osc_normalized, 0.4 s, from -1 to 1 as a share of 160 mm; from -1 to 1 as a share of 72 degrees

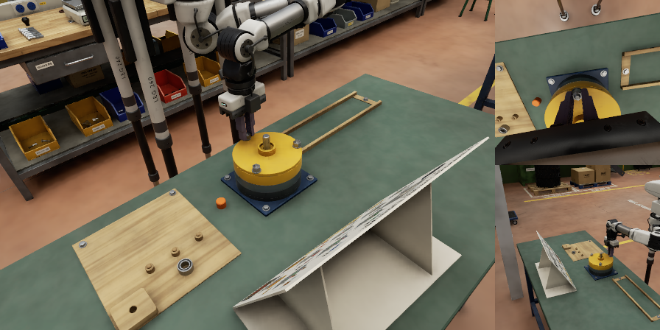R 543 -102 113, 2 1 -100, -7 100 0, 16. Base. Camera 1119 -533 591, -63 46 -63, 64 76 -8

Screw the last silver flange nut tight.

[0.001, -0.005, -0.001, 0.010, 0.004, -0.654, 0.87, 0.000, 0.000, 0.000]
